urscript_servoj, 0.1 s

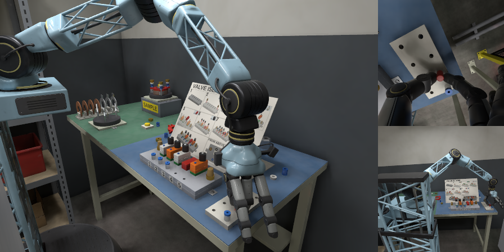R joints 31 66 -45 84 53 51 20, 454 -670 42, -2 -4 -100, -38 -92 4, 10, tips 0 -20 175, 30 117 163, 0 14 177, -30 117 164. Torso joints 593. Base. Camera 64 -1007 443, 54 77 -35, 82 -57 0
servoj([0.5497, 1.1450, -0.7908, 1.4630, 0.9170, 0.8946, 0.3545])
rq_move(238)
set_thumb([0.000, -0.020, 0.175])
set_index([0.030, 0.117, 0.163])
set_middle([0.000, 0.014, 0.177])
set_ring([-0.030, 0.117, 0.164])
set_torso([0.593])
set_base([0.000, 0.000, 0.0000])

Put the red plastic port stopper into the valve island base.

servoj([0.5163, 1.0965, -0.8124, 1.5319, 0.9159, 0.8902, 0.3344])
rq_move(255)
set_thumb([0.000, -0.017, 0.174])
set_index([0.030, 0.109, 0.169])
set_middle([0.000, 0.008, 0.175])
set_ring([-0.030, 0.109, 0.170])
set_torso([0.594])
set_base([0.000, 0.000, 0.0002])
